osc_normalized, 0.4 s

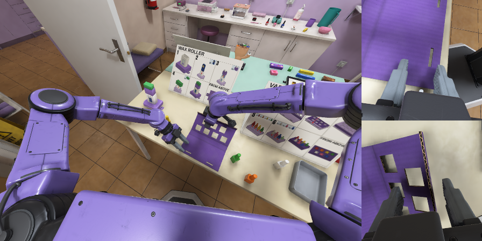R 525 -99 889, 31 0 -95, 88 -39 29, 60. L 395 25 821, -26 -66 -70, -93 37 0, 40. Base. Head 7 55. Camera 120 9 1437, 57 7 -82, 12 -99 0

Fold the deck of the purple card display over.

[0.008, 0.090, -0.107, 0.628, 0.383, 0.019, -0.28, 0.000, 0.000, 0.000, 0.000, 0.000, 0.000, 0.15, 0.000, 0.000, 0.000, 0.000, 0.000]
